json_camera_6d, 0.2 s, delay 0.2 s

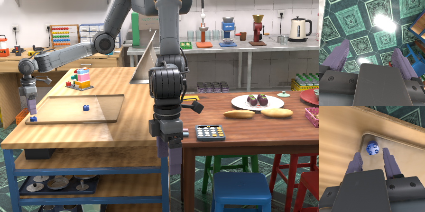R -591 19 1952, 2 95 32, -45 -28 85, 46. L 24 142 1086, 3 95 31, -29 -29 91, 94. Base. Camera 1527, -3 -95 -31
{"right": {"position": [-0.591, 0.019, 1.952], "rotation": [-0.894, 0.164, -0.417, -0.448, -0.276, 0.850], "gripper": 0.046}, "left": {"position": [0.024, 0.142, 1.086], "rotation": [-0.958, 0.118, -0.261, -0.285, -0.293, 0.913], "gripper": 0.094}, "base": [0.000, 0.000, 0.000]}

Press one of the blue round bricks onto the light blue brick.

{"right": {"position": [-0.590, 0.038, 1.960], "rotation": [-0.894, 0.164, -0.418, -0.448, -0.276, 0.850], "gripper": 0.040}, "left": {"position": [0.024, 0.141, 1.086], "rotation": [-0.958, 0.118, -0.261, -0.285, -0.293, 0.913], "gripper": 0.094}, "base": [0.000, 0.000, 0.000]}
